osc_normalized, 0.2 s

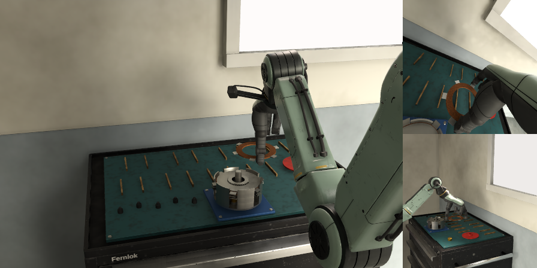R 634 -101 86, 4 3 -100, 88 -47 2, 72, tips 19 -7 149, 19 116 150, 8 54 77, -13 51 68. Base. Camera -142 362 476, 87 -34 -37, -37 -93 0

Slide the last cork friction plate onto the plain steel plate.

[-0.200, 0.220, 0.073, 0.014, -0.010, -0.007, 0.01, 0.000, 0.000, 0.000, 0.000, 0.000, 0.000, 0.000, 0.000, 0.000, 0.000, 0.000, 0.000, 0.000, 0.000, 0.000]
